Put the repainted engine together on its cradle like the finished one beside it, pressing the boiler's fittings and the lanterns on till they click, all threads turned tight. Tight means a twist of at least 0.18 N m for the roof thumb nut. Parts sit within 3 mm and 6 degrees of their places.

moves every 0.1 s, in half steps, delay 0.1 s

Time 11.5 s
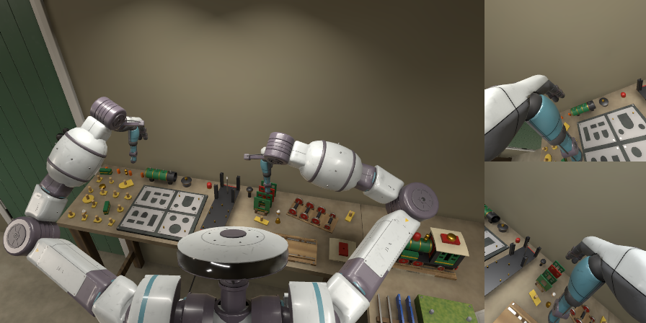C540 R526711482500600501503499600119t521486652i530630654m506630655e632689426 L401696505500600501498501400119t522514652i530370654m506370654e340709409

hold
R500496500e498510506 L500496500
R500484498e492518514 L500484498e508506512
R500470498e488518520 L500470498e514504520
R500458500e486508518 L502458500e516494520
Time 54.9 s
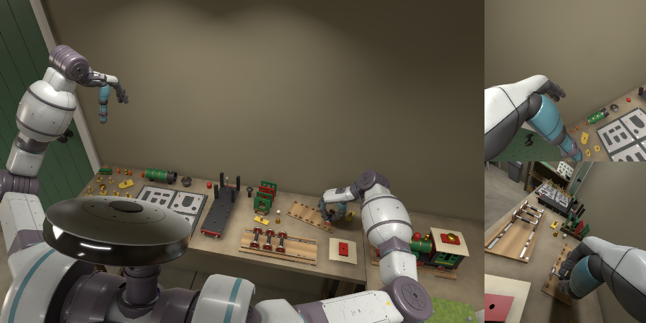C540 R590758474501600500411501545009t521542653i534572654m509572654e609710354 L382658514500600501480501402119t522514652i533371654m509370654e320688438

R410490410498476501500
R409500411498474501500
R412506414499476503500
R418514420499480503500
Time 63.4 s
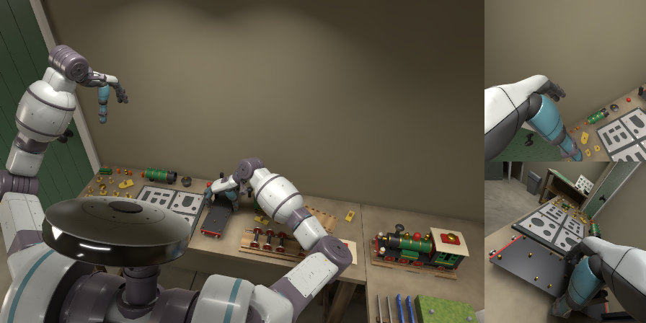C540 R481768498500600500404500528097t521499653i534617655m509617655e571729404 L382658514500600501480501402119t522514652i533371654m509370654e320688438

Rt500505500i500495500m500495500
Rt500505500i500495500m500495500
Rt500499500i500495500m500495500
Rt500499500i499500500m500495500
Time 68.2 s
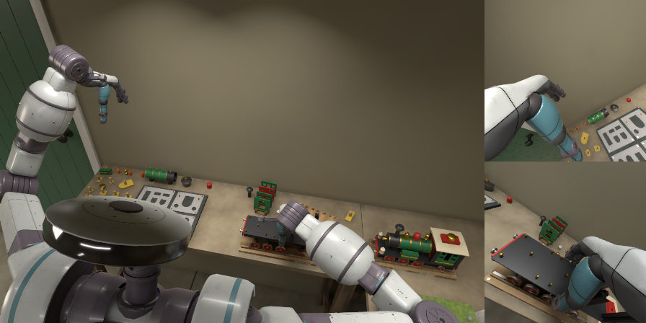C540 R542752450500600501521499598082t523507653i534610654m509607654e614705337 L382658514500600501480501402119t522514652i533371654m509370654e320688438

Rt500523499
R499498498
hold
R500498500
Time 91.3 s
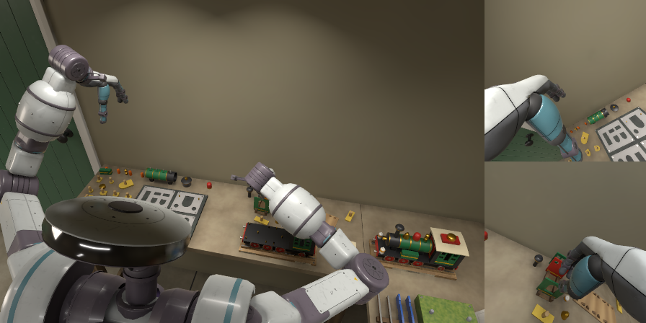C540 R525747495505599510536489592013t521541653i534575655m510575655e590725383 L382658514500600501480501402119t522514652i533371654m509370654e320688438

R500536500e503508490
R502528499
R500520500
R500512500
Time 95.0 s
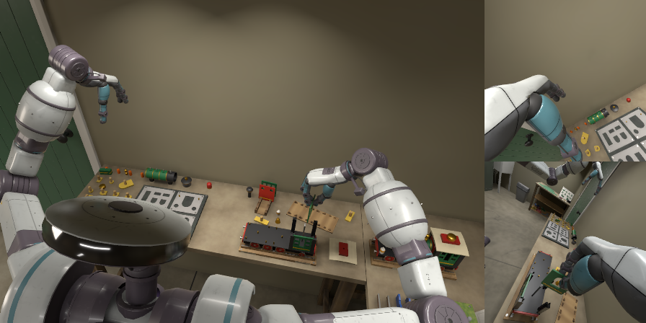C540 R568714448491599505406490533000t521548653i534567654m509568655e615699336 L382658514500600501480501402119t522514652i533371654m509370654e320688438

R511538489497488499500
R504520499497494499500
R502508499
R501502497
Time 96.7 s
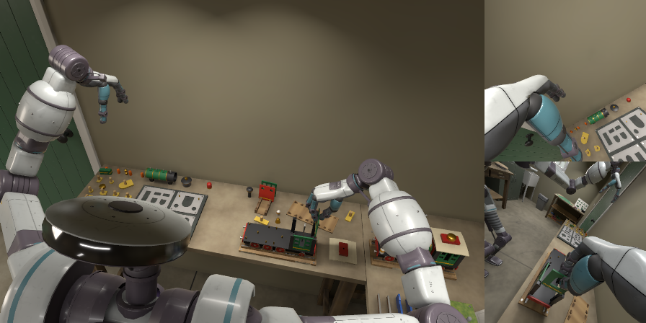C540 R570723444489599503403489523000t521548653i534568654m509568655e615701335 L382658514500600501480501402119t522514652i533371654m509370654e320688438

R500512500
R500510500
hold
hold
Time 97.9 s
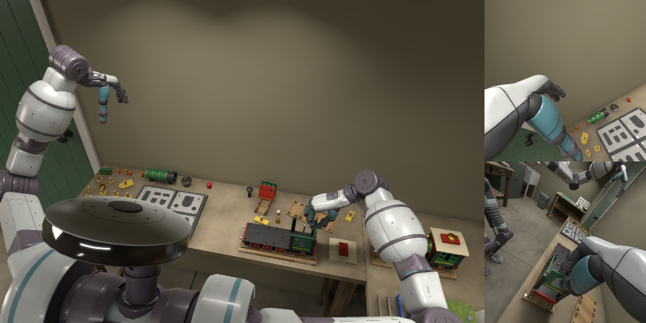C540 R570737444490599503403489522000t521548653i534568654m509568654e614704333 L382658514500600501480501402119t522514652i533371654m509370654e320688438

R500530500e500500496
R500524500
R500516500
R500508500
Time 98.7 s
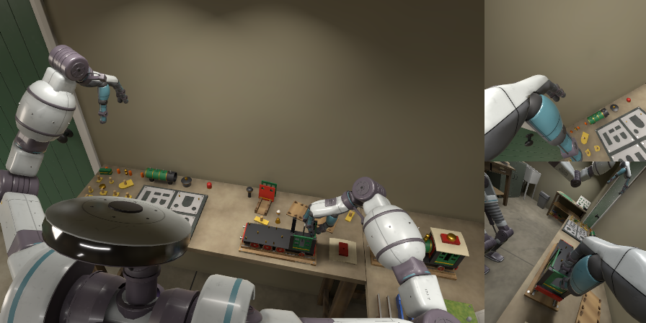C540 R570742444490599503403489522000t521548653i534567654m509568654e614704332 L382658514500600501480501402119t522514652i533371654m509370654e320688438

Rt501500500i500499500m500499500
Rt500499500i500501500m500501500
Ri500501500
Rt500500499i500502500m500501500
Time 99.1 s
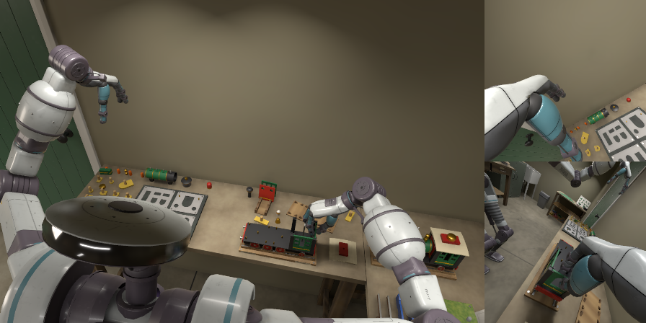C540 R570742444490599503403489522003t521546653i534569655m509569654e614704332 L382658514500600501480501402119t522514652i533371654m509370654e320688438

Rt500499500m500502500
Rt500495500i500505500m500505500
hold
Ri500504500
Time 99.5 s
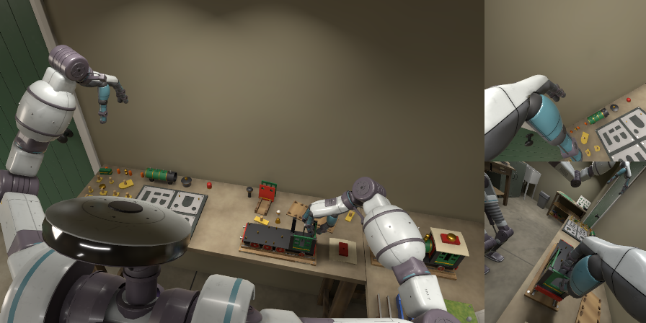C540 R570742444490599503403489522010t521542653i534573655m509573654e614704332 L382658514500600501480501402119t522514652i533371654m509370654e320688438

hold
R500488500 L510504498500502500500t500497501i500506501m500503500e500498500
R500470500500502500500t501500500 L531514497500506500500t500494501i500510501m500507500e494494496
R504442499499510498500 L559530493502512499500t500491501i500511500m500510500e482484487
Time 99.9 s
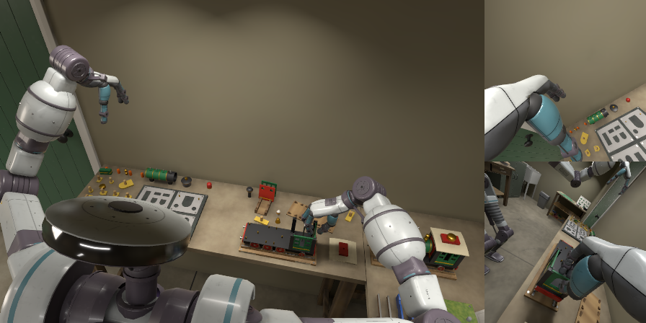C540 R570739444490599503403489523013t521541653i534575655m509574654e614703332 L385659514500600501478501402116t522511653i533377655m509373654e319688438

R508416499497524499500 L586546489502520499500t500489501i501510500m500511500e488494492
R522398496496538500500 L602558487503526497500t500489500i501510500m500511500e508516505
R541394491495550498500 L613566487503530497500t500489500i500510500m500511500
R566406484495558498500 L617572488503532497500t500490500i500511500m500511500
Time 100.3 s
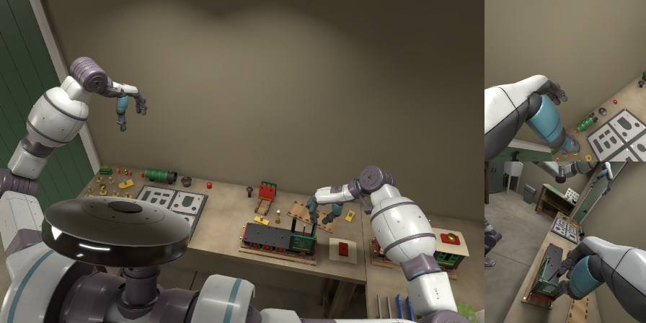C540 R574721443492600502411492545013t521541653i534575655m509574654e616695327 L404670512501600503462503407088t522497653i534391655m509387654e321690439

R588424479495564498500 L619572487503536497500t500490500i500505500m500511500
R604452476495568498500 L618570485504538499500t500490500i500505500m500505500
R612472475496568495500 L617570488504540499500t500497500i500504500m500505500
R616488473496568495500 L617570488504542499500t500498500m500504500e549544522
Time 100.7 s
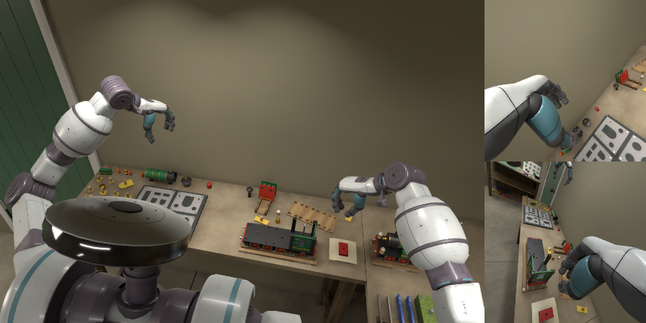C540 R594709438495600502441496581013t521541653i534575655m509574654e617680310 L429685509502600505439505421068t522486653i534398655m509397654e330699444

R618496473496570495500 L617572488504542499500t500499500i500501500m500502500e551542521
R620500472496568495500 L617570486506542498500t500489499i499505500m500505499
R622502471498566494500 L617572486506544498500t500499500i500501500m500501500
R620508472500562494500e485456454 L617570488506544498500t500497500i500502500m500503500
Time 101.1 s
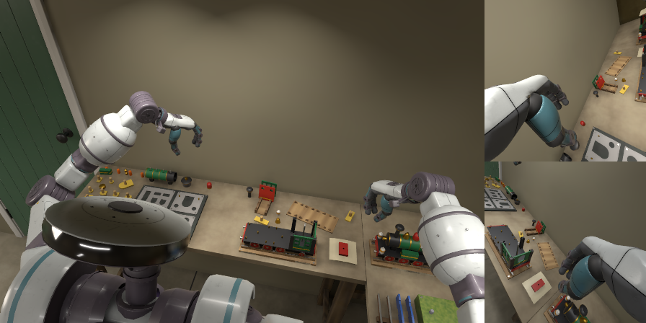C540 R619708433497600500485499599013t522541653i534575655m509574654e614667296 L453699507504600508418508443058t522480653i533402655m509402654e342708449

R614512474500554494500 L617570488506544500500t499503500i500498500m500499500
R597518479500542494500 L617570488506544500500t500502500m500499500
R569526485499530496500 L617570488506544500500
R540524492499516496500 L615572489506544500500t500501500
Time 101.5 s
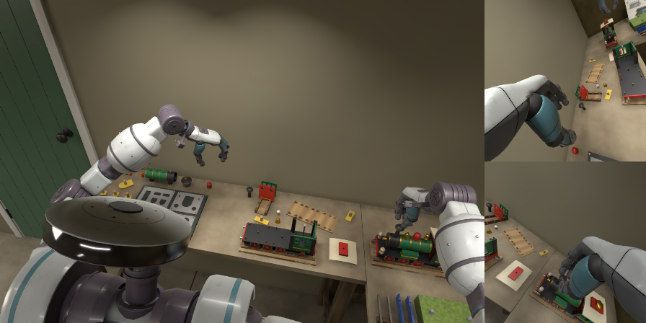C540 R638710428500600500517500599013t522541653i534575655m509574654e612662292 L477714504506599510404509472063t521483653i533400655m509401654e359716453

R516516496501506497500 L615572489506542500500e586526513
L615570487506540500500
L614572485507538502500
L610580486507536502500
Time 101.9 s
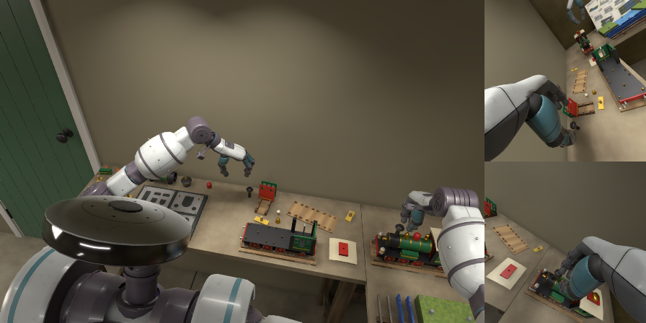C540 R640712428501600501520499598013t522541653i534575655m509574654e612661291 L501729502508599512400508501063t521484653i533400655m509401654e378721455

L605586488507534502500
L590596490506532500500
L574606491506530500500
L549598494506524500500e546530487
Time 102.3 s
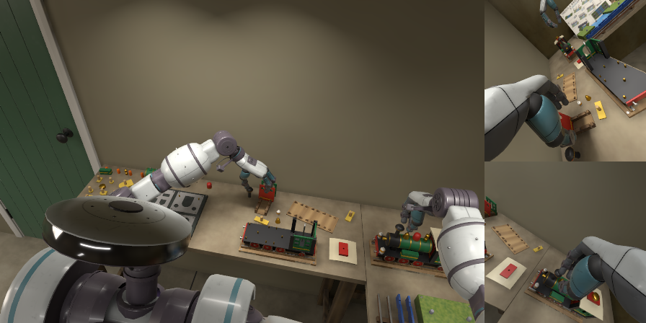C540 R640713428501600501520499598013t522541653i534575655m509574654e612661291 L520748500510599514403506525063t521484653i533400655m509401654e395727454

L526580496504516500500e524522491
L510550498503508501500
L502528499502504499500
R500498500 L500510500502502499500
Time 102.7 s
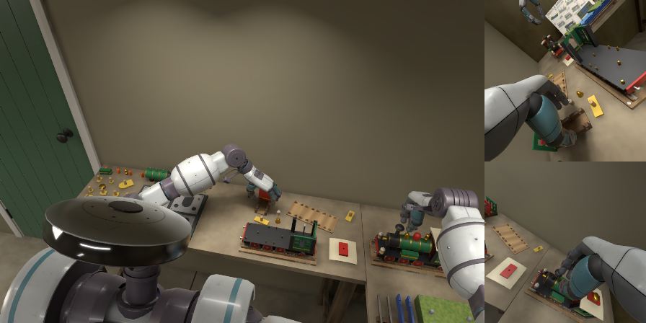C540 R640712428501600501520499598013t522541653i534575655m509574654e612662291 L524760499510598515406505533063t521484653i533400655m509401654e399731452

hold
hold
hold
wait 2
Le496488506
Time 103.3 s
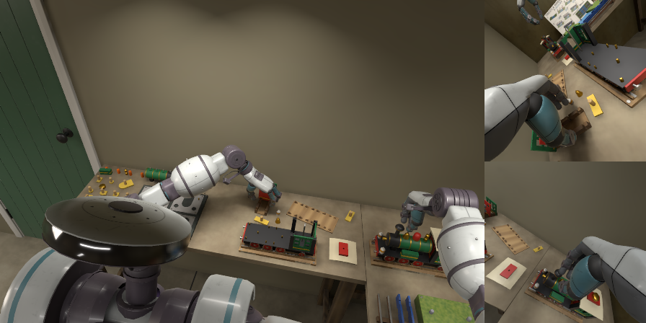C540 R640712428501600501520499598013t522541653i534575655m509574654e612662291 L524761499511598515406505533063t521484653i533400655m509401654e399731452

Le485466516
L501498502e477446524
Le478440526
Le479438523
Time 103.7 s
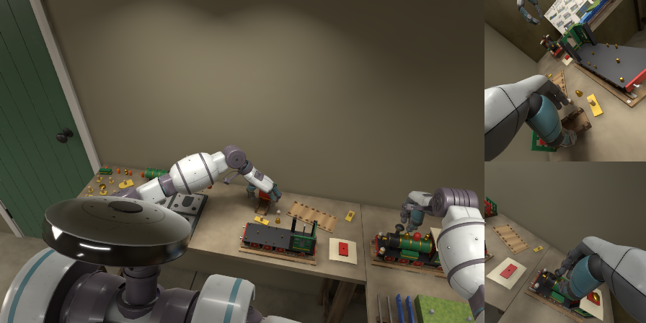C540 R640712428501600501520499598013t522541653i534575655m509574654e612662291 L524761499510598516406505533063t521484653i533400655m509401654e395722456

Le482438522
Le484438519
L498500501e487440518
Le493458511
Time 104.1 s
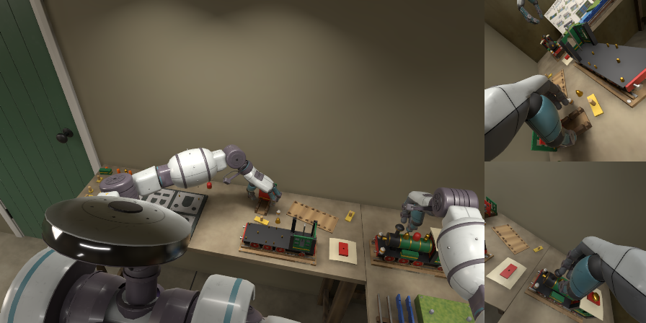C540 R640712428501600501520499598013t522541653i534575655m509574654e612662291 L524761499510598515406505533063t521484653i533400655m509401654e392709460

hold
L500500500
hold
hold
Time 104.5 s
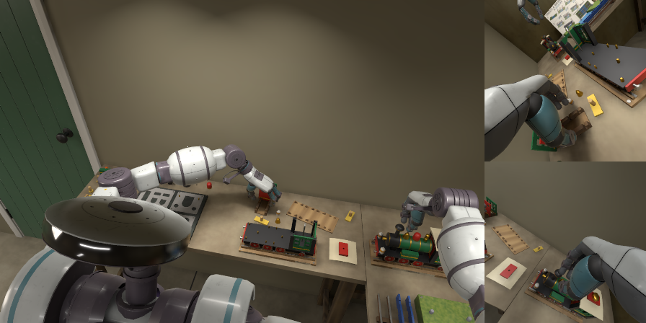C540 R640712428501600501520499598013t522541653i534575655m509574654e612662291 L524761499511598515406505533063t521484653i533400655m509401654e392707461

L500512500
L501524497
L501536497
L502538499
L500536500
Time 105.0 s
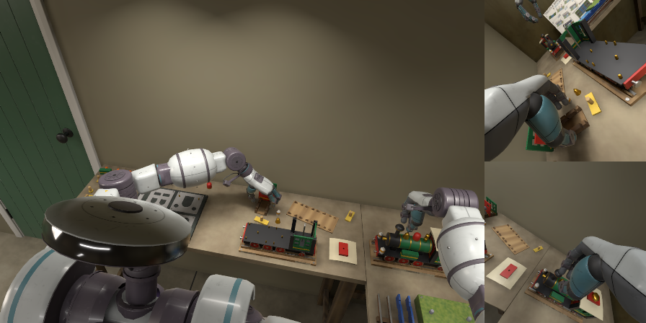C540 R640712428501600501520499598013t522541653i534575655m509574654e612662291 L524766499511598515406505533063t521484653i533400655m509401654e392711460

L499528498
L500518500e499504498
L500512500
L500506500
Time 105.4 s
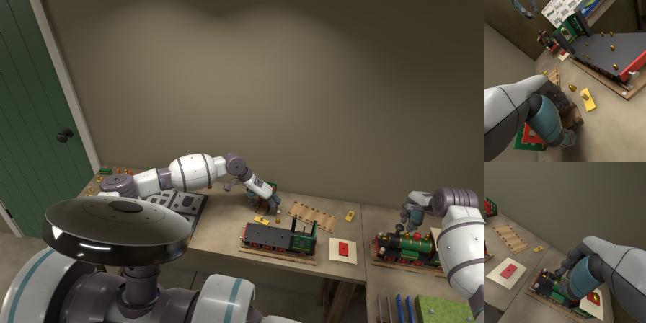C540 R640712428501600501520499598013t522541653i534575655m509574654e612661291 L524771499511598515406505533063t521484653i533400655m509401654e392712459

hold
Lt500498500i500502500m500501500
Lt500495500i500505500m500505500
hold
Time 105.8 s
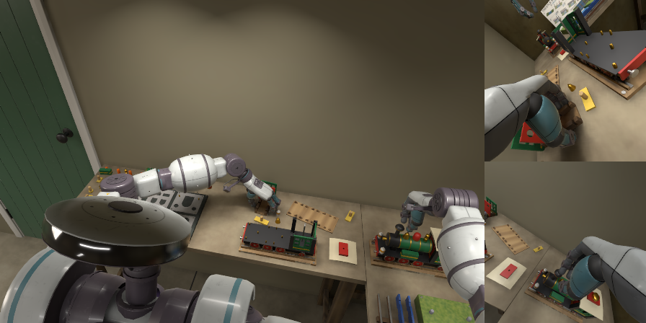C540 R640712428501600501520499598013t522541653i534575655m509574654e612662291 L524772499510598515406505533062t521483653i533401655m509401654e392713459

Lt500495500i500505500m500505500
Lt500496500i500505500m500505500
Lt500496500i500505500
Lt501501500i500505500m500499500
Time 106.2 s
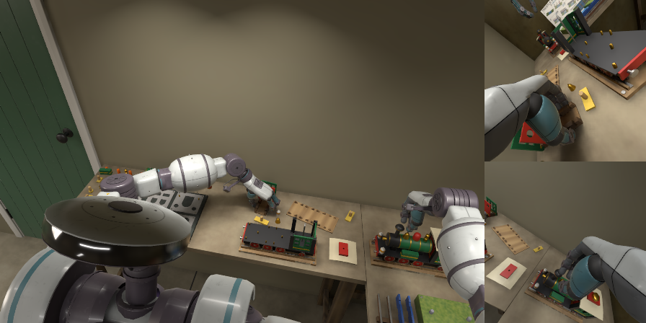C540 R640712428501600501520499598013t522541653i534575655m509574654e612662291 L524772499510598515406505533052t521480653i533408655m509407654e392713459

Lt501496500i500501500m500501500
Lt501491499i500502499m500503499
Lt501486498i500504499m500506499
Lt501488498
Lt501487498i499507499m500507499
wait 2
L500500496499502498500
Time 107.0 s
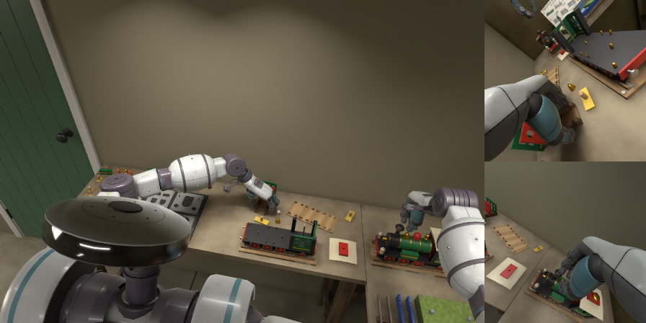C540 R640712428501600501520499598013t522541653i534575655m509574654e612662291 L524772499511598515406505533050t521478653i533409655m509408655e392713459

L499498492500506500500
L497498486500510500500
L496498482500512500500
L494500483500510500500
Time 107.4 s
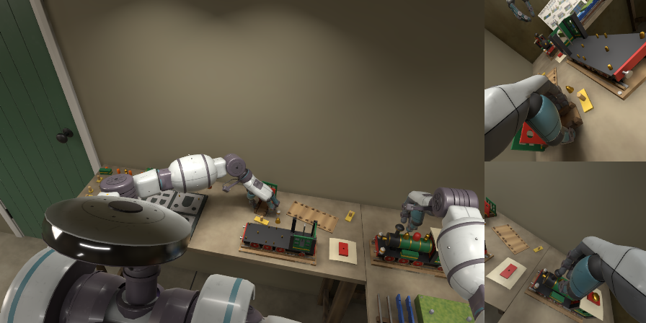C540 R640712428501600501520499598013t522541653i534575655m509574654e612662291 L523771497512598515408505539050t521478653i533409655m509408655e392713459

L495502487500510500500
L497502493
hold
hold
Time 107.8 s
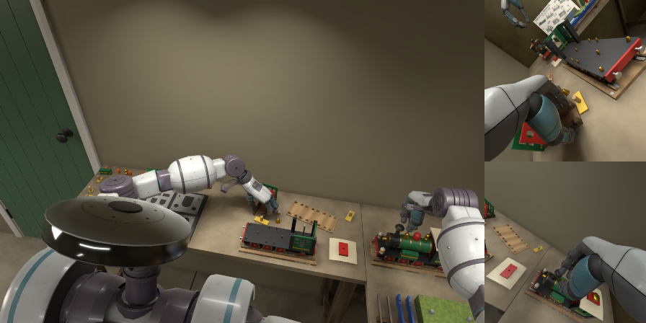C540 R640712428501600501520499598013t522541653i534575655m509574654e612662291 L523772495512598514410505543050t521478653i533409655m509408655e391714459

hold
Lt500494499i500503499m500503499
Lt499500500i500501500m500501500
Lt500501500i500499500m500499500
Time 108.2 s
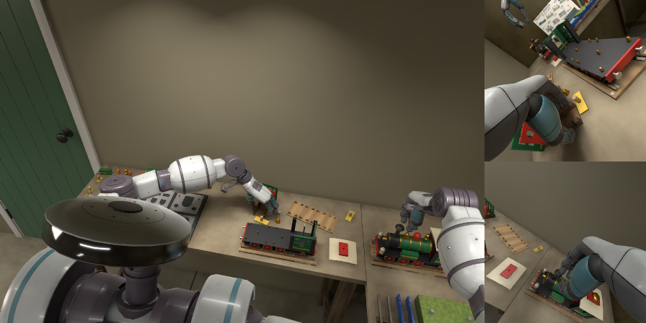C540 R640712428501600501520499598013t522541653i534575655m509574654e612662291 L523772495512598514410505543051t521479653i533409654m509408655e391714459

hold
Lt501500500i500499500m500499500
Lt500501500i500498500m500498500
Lt500504500i500496500m500495500
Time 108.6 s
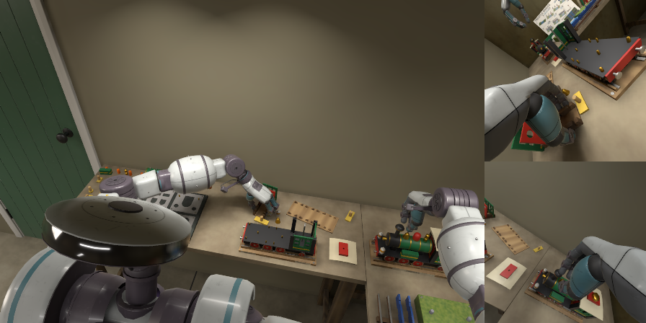C540 R640712428501600501520499598013t522541653i534575655m509574654e612662291 L523772495512598514410505543054t521480653i533407655m509406655e391714459

Lt500504500m500496500
Lm500498500
Lt500501500
L500492500
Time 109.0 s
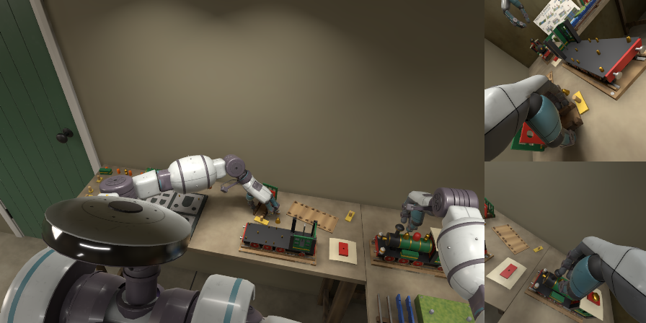C540 R640712428501600501520499598013t522541653i534575655m509574654e612662291 L523772495512598514410505543061t521484653i533404655m509402655e391714459

L500478500
L500462500500496500500t501495500i500503500m500504500e494474507
L500454500498486501500t501491500i500507500m500508500e488466509
L500448500496474501500t500489500i500510500m500510500
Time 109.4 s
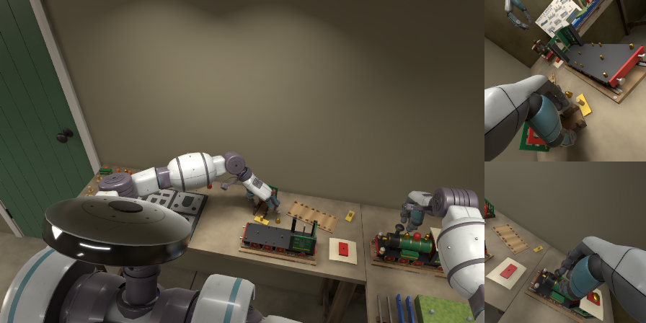C540 R640712428501600501520499598013t522541653i534575655m509574654e612661291 L523765495512598514408505539053t521480653i533407655m509406655e390710460

L501446502496462501500t500489500i500511500m500511500
L503444503496452501500t500490500i500511500m500511500
L506444504496446501500t500490500i500511500m500511500
L505448507496444501500t500490500i500505500m500506500e491444510
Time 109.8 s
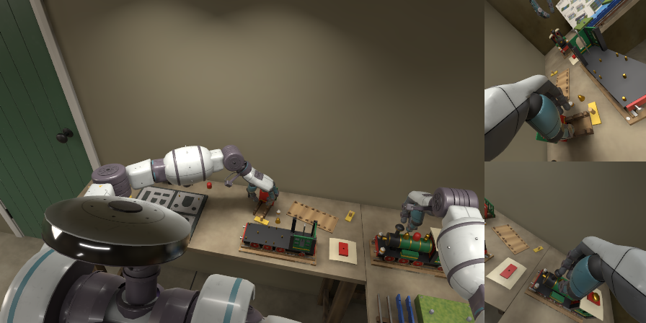C540 R640712428501600501520499598013t522541653i534575655m509574654e612661291 L523754495506599514400505508027t522467653i533421655m509420655e386701462

L506448511498444501500t500495500i500505500m500505500e499444509
L509452514499444503500t500498499m500503499
L513456517499444503500t499500500i500501500
L517462522501442502500t499500500i500501500
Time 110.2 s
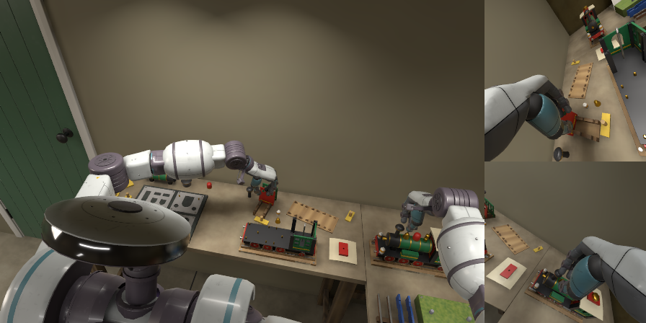C540 R640712428501600501520499598013t522541653i534575655m509574654e612661291 L524744498499599513405503469017t522462653i533425655m509425654e388691463

L520468531503442501500t500496499i500502499m500502499
L527476537505442502500t500499500i500501500m500500501e561472503
L529490543505444502500m500499500e573478500
L531500544506444504500t501496500i500502500m500501500e580486496
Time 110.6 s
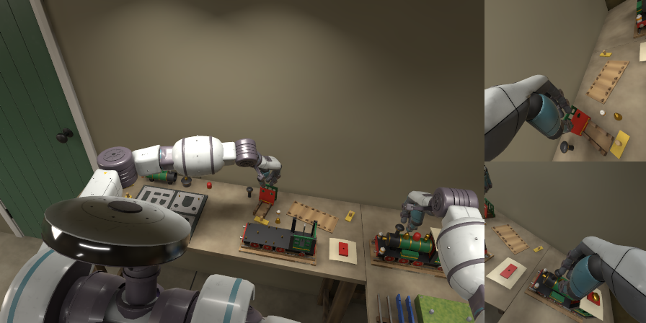C540 R640712428501600501520499598013t522541653i534575655m509574654e612662291 L529739505493599513425503434015t521461653i534426655m509426654e399686464

L530510546506446504500t500499500i500499500m500499500e583494492
L527518539506454504500t500499500i500500499m500501500e577500490
L519526529505464502500i500499500m500499500e559508491
L511524517504476500500
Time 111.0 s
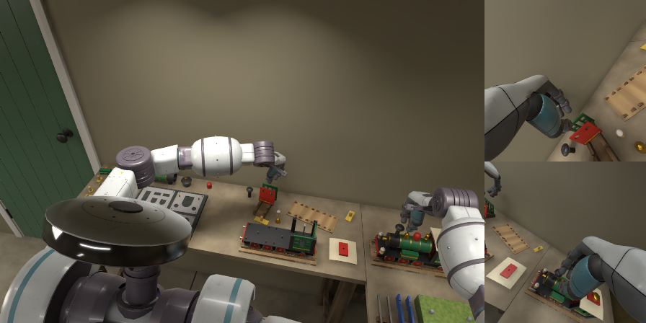C540 R640712428501600501520499598013t522541653i534575655m509574654e612661291 L534741513487598513450505413013t521459653i533426654m509426654e414685462

L503520507503488501500
L501508504503494501500
hold
hold
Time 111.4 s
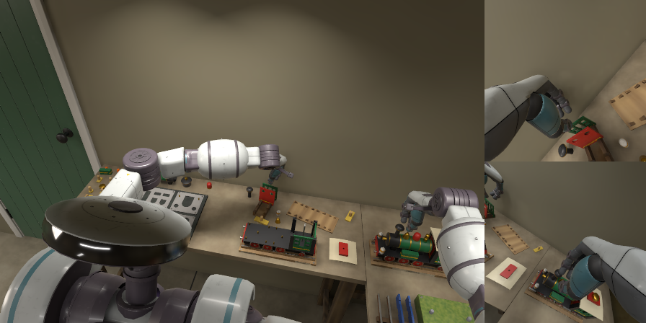C540 R640712428501600501520499598013t522541653i534575655m509574654e612662291 L535744515486598513456506410013t521459653i534426654m509425654e417687462

hold
hold
hold
L499510498500496500500
L501524497500492500500
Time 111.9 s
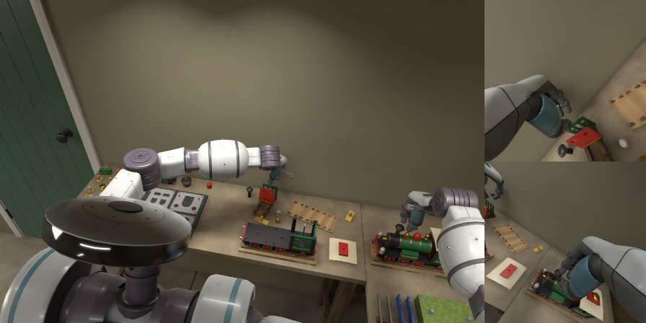C540 R640712428501600501520499598013t522541653i534575655m509574654e612662291 L535744514486598513457506410013t521459653i534426654m509425654e417687462

L501536497
L501538502
L499534503
L500528500500498500500
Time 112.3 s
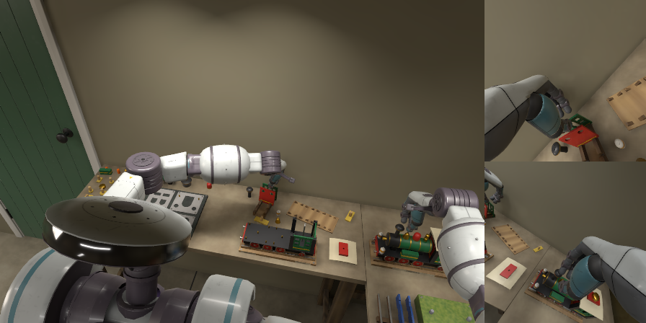C540 R640712428501600501520499598013t522541653i534575655m509574654e612662291 L535752514485598513459506409013t521459653i534426654m509425654e418691461

L500518500e504502499
L500512500
L500504500
hold
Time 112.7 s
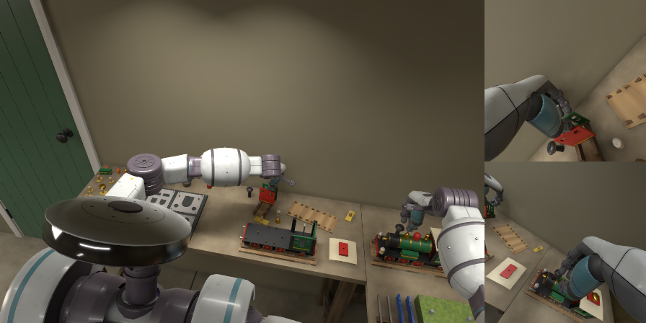C540 R640712428501600501520499598013t522541653i534575655m509574654e612661291 L535755514485598513460506409013t521459653i534426654m509425654e419692461

Lt500499500i500501500m500501500
L500500500t500496500i500504500m500504500
Li500504500
Lt500496500i500505500m500504500
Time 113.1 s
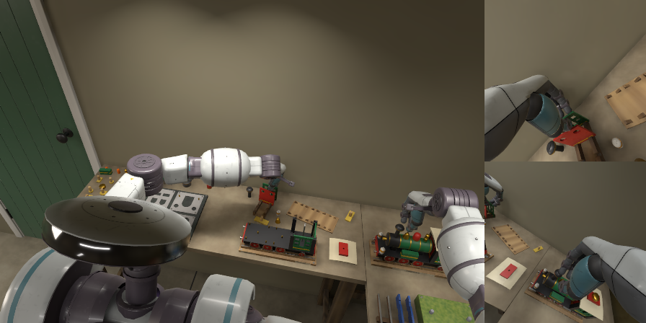C540 R640712428501600501520499598013t522541653i534575655m509574654e612661291 L535755514485598513460506409007t522456653i534429655m509428654e419692461

Lt500496500i500505500m500504500
Li500505500m500504500
Lt500501500i500504500m500505500
Lt500497499i500501499m500501499
